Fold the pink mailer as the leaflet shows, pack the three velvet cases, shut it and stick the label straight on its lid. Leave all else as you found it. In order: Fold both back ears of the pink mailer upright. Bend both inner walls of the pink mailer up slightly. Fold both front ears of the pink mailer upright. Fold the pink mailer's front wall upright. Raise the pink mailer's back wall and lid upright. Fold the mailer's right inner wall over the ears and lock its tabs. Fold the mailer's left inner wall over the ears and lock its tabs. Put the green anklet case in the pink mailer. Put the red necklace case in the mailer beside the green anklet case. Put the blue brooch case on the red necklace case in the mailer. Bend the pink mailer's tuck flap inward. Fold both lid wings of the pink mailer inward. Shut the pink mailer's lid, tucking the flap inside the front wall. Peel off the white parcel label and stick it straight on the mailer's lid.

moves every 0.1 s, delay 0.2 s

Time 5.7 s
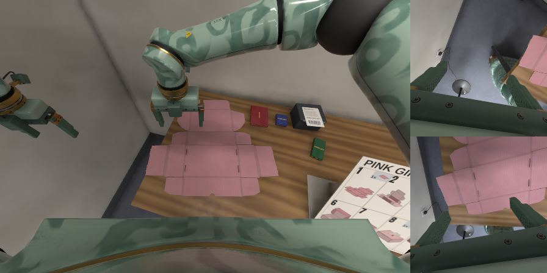C557 R483600324500600499600500498110e551523309 L386602318499600500600501498110e370511258 E500557

R499500498498502502500
R496501495496506504500e503501501
R494501493495509505500e503499501
R492500491493511506500e504500501
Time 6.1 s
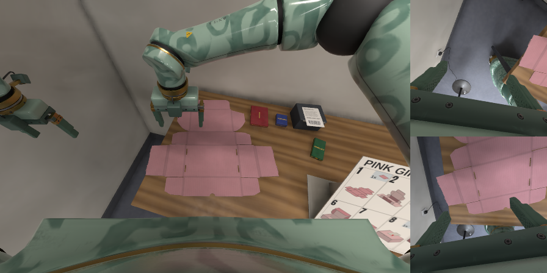C557 R483600323499600498600501497110e551523309 L386602318499600500600501498110e370511258 E500557

R489499489491514508500e506501501
R486498488488518510500e509502501
R484496488486521511500e510505502
R481494489484525512500e510505502
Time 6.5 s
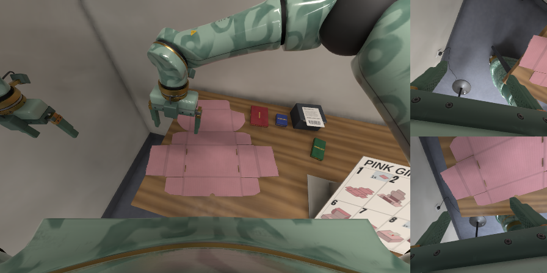C557 R479600320488599489597509479110e553523309 L386602318499600500600501498110e370511258 E500557

R478490490481529513500e511505502
R476486494478532514500e511505502
R476483499475535514500e512506502
R477479507472539513500e515505501
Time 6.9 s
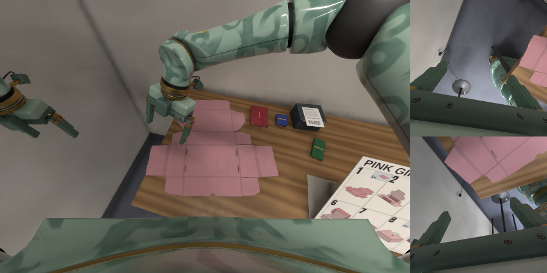C557 R471597315464590475579516441110e557525309 L386602318499600500600501498110e370511258 E500557

R478477515470542513500e516506501
R481477524467544513500e516508501
R486477534464546513500e516509501
R493479543462547512500e516506500
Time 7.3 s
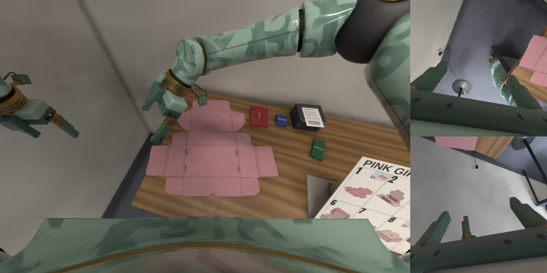C557 R460589318432568474531495405110e562527310 L386603318499600500600501498110e370511258 E500557

R503484551459549512500e517508500
R513491557458550513500e519508499
R523500560457551513500
R534510559457551512500
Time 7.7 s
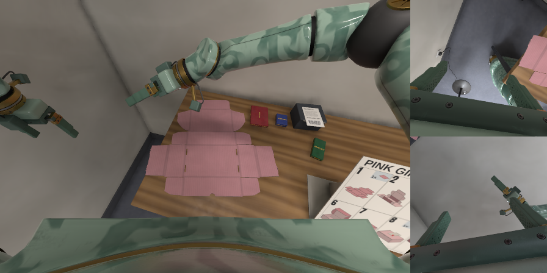C557 R457580337411545500471441425110e569529310 L386602318499600500600501498110e370511258 E500557

R545519556457551512500
R553527549458551512500
R560535539459551511500
R565540527461550509500e514504497
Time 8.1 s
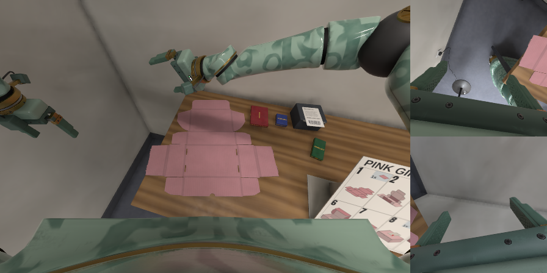C557 R472584362418541541459409509110e576533309 L386602318499600500600501498110e370511258 E500557

R569544516463550508500e515504496
R572545506464550508500e517505495
R573545495466549507500
R572543485469547505500
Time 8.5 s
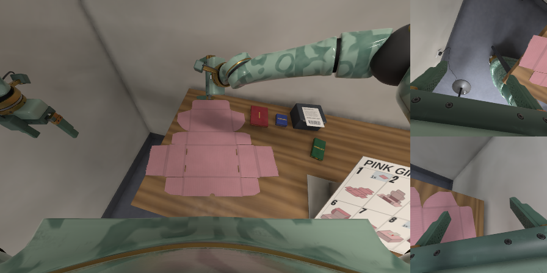C557 R500601375451563561508434575110e584536307 L386602318499600500600501498110e370511258 E500557

R566539476471543503500
R558534470473540502500
R550528467476536501500e514506494
R542523465478532500500e513507494
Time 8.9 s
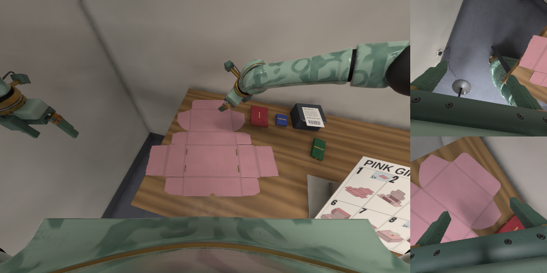C557 R531620369484587547567475569110e592539304 L386602318499600500600501498110e370511258 E500557

R536518466480529499500e510506495
R531514469483526499500e511504494
R527511474486523500500e512504493
R524508479489520501500e512505493
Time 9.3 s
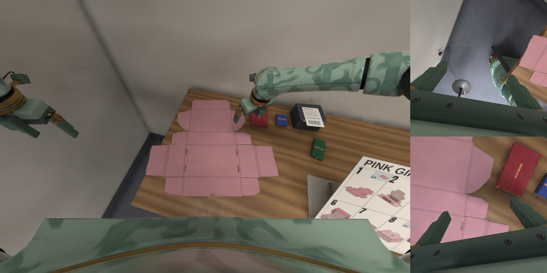C557 R549630354499598520594494532110e598541301 L386602318499600500600501498110e370511258 E500557

R520505486492517502500
R514503491495512502500
R507502495497506501500
hold
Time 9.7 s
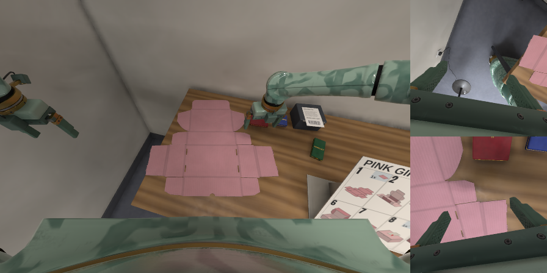C557 R560634345501600503600499502110e604543298 L386602318499600500600501498110e370511258 E500557

hold
R500499500500500500500
hold
hold
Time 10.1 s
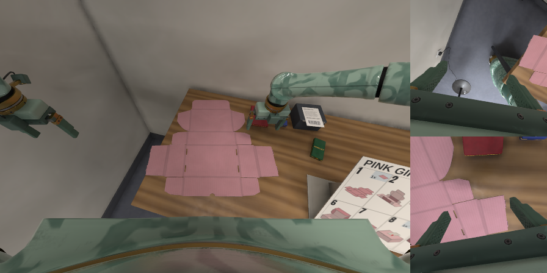C557 R562634344500600500600500497110e605543297 L386602318499600500600501498110e370511258 E500557

R500499500
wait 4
L497500498500498500500
L493502496501496499500
L488505494501493498500
L485507492501491498500e492514486
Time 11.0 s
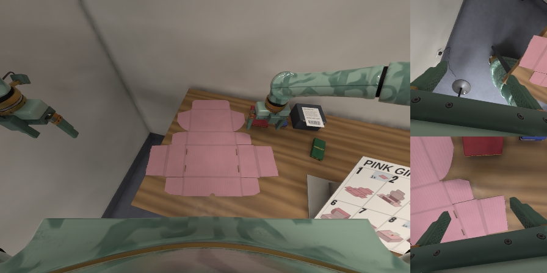C557 R562634344500600500600500497110e605543297 L386602318499600500600501499110e370511257 E500557

L485511490501489497500e490520482
L487516488501487496500e489526479
L490521488500487494500e490530481
L496526489499487493500e492534486
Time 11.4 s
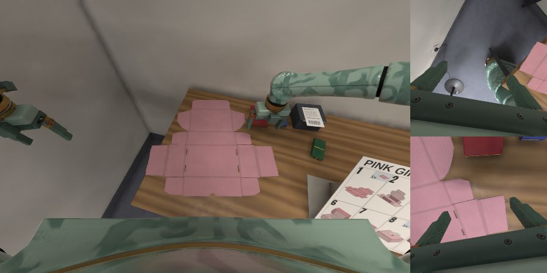C557 R562634344500600500600500497110e605543297 L380606315503600502599497512110e366517251 E500557

L505532491498488492500e494539489
L516536495498489491500e496545494
Re499498500 L527538500497492490500e500550500
L537538506497495490500e504550508
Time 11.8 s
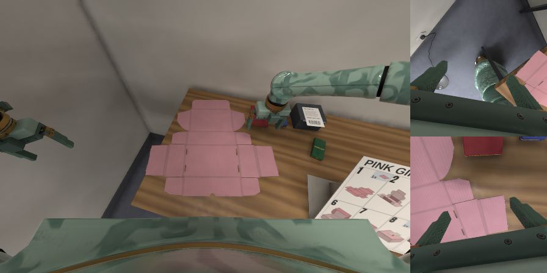C557 R562633344500600500600500497110e605543297 L378617310514599502594486532110e362531244 E500557

L549536513497498491500e509547520
L557531518497501493500e514544528
L562524523497505495500e519539536
L565518525498508496500e523531543
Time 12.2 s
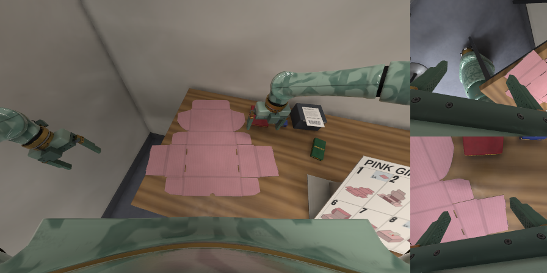C557 R562634344500600500600500497110e605543297 L394635312529596498588475541110e364554248 E500557

L565510527499510499500e526521547
L561504526500511503500e528512549
L555498526502512505500e529504548
L548493525504512507500e530497545
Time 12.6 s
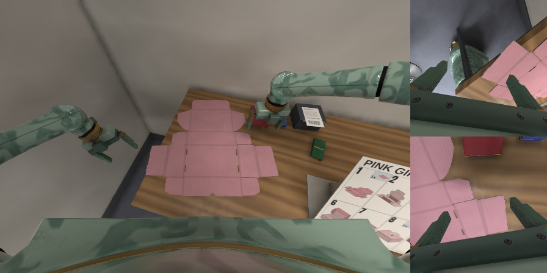C557 R562634344500600500600500497110e605543297 L423644322533594490590472532110e375568266 E500557

L541490524505512509500e530491542
L533489523505511510500e529486538
L526488521505509510500e526484532
L520487519506508509500e523483526
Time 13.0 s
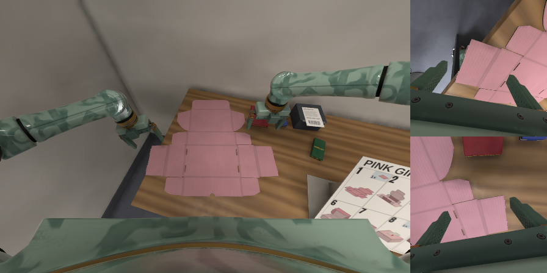C557 R562634344500600500600500497110e605543297 L445642334520597490597481513110e389568287 E500557

L515488516506507508500e519484520
L510489512505505507500e516487515
L506492509504503506500e511490510
L503495505502502503500
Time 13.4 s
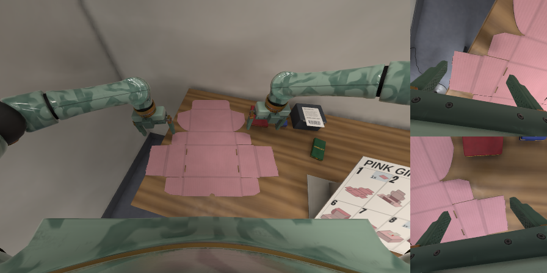C557 R562634344500600500600500497110e604543297 L454637342506600496600494500110e399560298 E500557

L501498502
hold
hold
hold
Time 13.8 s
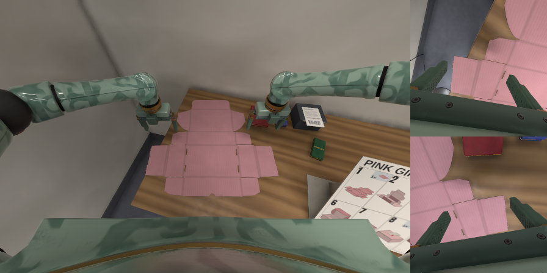C557 R562634344500600500600500497110e604543297 L456634345500600500600500496110e403558301 E500557

hold
L500499499
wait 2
R500513502500500500460 L500513504501500500460
R500526504500501500460 L500526509501500500460
R500531505500501499460 L500531511500500501460
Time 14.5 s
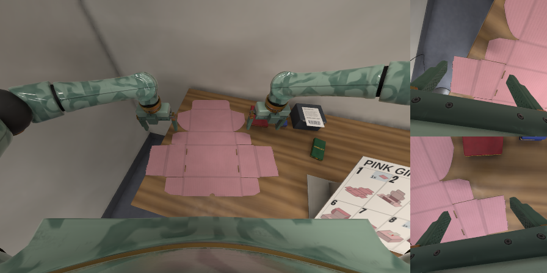C557 R562635344500600500600500497110e605543297 L456635346500600500600500496110e403558301 E500557

R500529505 L500528510500500501460
R500517502 L500517506501500500460
R500505500 L500505502501500500460
R500499499500500500460
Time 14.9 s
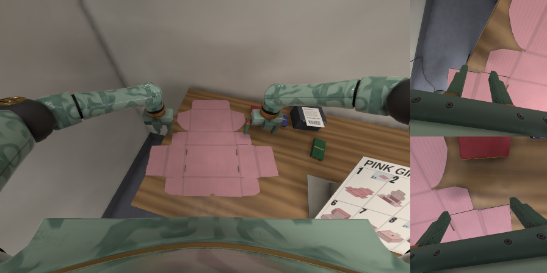C557 R562648346501600499600499496100e600551299 L456647350499600500600501496029e409565302 E500557

R500499499500500500460 L500500499
R500499500500500500460
R500500500500500500470
hold
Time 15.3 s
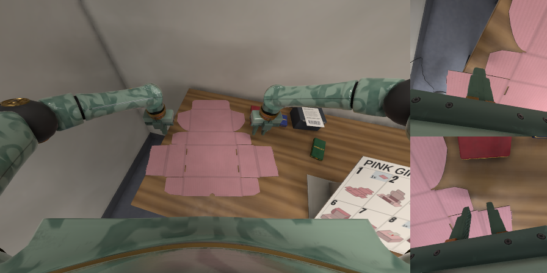C557 R562648346501600500600499496017e599552299 L456648350499600500600501496000e410566302 E500557

hold
hold
R502511500500499500500 L499511500
R503523501 L498523500500499500500
R501527501 L500528500
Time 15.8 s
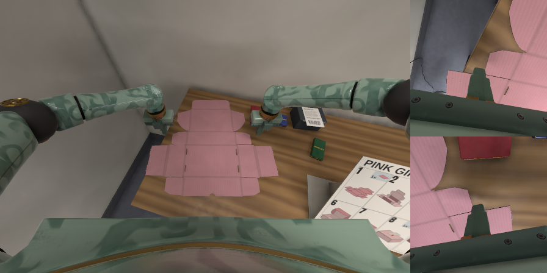C557 R562649346500600500600500496000e599553299 L456648350499600501600501496000e409566302 E500557

R500525501 L500526500
R500517500 L501518500
R499509499 L501510500
R499506499 L501506500
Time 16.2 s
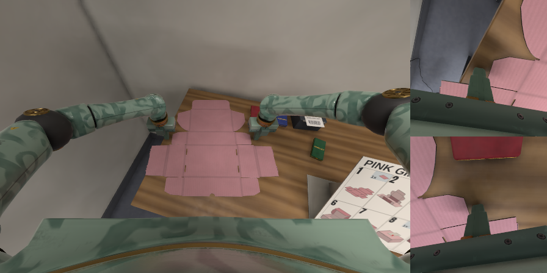C557 R562660346500600499600500496000e595560299 L455660350499600500600501497000e414572301 E500557

R500505500 L501505500
R500505500
hold
hold
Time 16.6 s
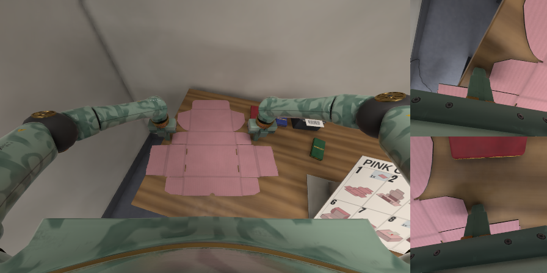C557 R562662347500600500600500496000e594563300 L456662351499600501600501497000e416574301 E500557

R500502500 L500502500
R499499500 L501499499
R495499500 L504499499
R492499500 L507499499
R492499499 L507499499
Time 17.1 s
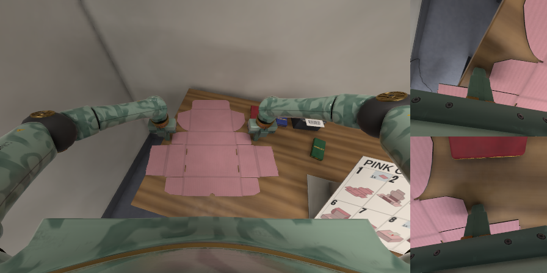C557 R562662346500600499600500496000e594562299 L456662350499600500600501497000e415573301 E500557

R494500499 L505500500
L503500500
hold
L502499499500500499500
